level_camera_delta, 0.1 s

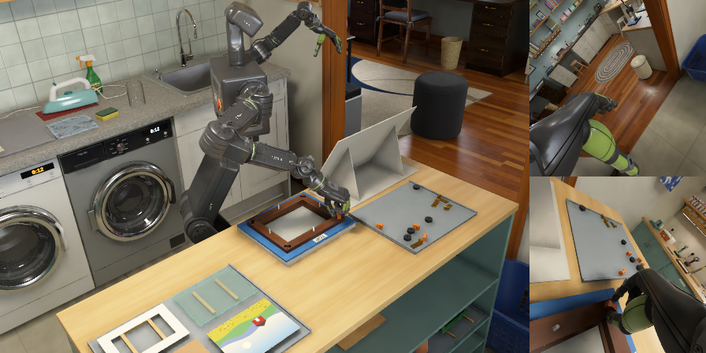R 192 1003 1444, 8 100 -2, 99 -8 -10, 8, tips 16 30 124, 19 63 126, 7 43 69, -10 41 60, -22 40 55. L 246 730 2342, 0 100 0, -97 0 -26, 96, tips 15 12 123, 21 -106 124, 4 -106 125, -13 -107 122, -28 -104 102. Base. Camera 1061, -3 50 86, 100 6 0

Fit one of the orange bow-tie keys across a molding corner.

R500501502t499500500i497500500m500501504r500499505l500500503 L500500500 B500500500
